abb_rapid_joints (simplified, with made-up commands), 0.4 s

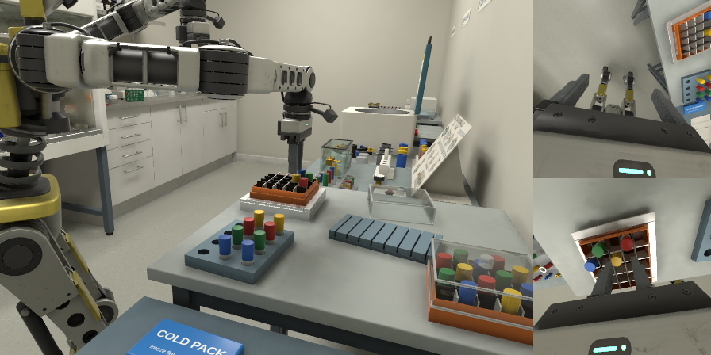R joints 87 39 -90 71 -92 87 -97, 548 -260 107, 0 0 -100, -78 -62 0, 32. L joints 118 18 -90 89 117 -99 74, 402 27 326, 0 0 -100, 0 -100 0, 110. Torso joints 439. Base. Camera 25 -983 337, 50 82 -28, 86 -51 3
T_ROB_R: MoveAbsJ [86.9,39.3,-90.1,71.1,-91.7,87.1,-96.6], v10, fine, tool0;
T_ROB_R: g_MoveTo 31.7;
T_ROB_L: MoveAbsJ [118.4,17.6,-89.7,88.9,117.1,-99.0,73.5], v10, fine, tool0;
T_ROB_L: g_MoveTo 110.0;
Set_torso [438.9];
Set_base [0.0,0.0,0.0];

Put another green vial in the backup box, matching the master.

T_ROB_R: MoveAbsJ [88.4,60.9,-91.2,95.9,-91.0,87.4,-93.3], v300, fine, tool0;
T_ROB_L: MoveAbsJ [118.4,17.6,-89.7,88.8,117.1,-99.1,73.5], v10, fine, tool0;
Set_base [0.2,0.0,0.0];
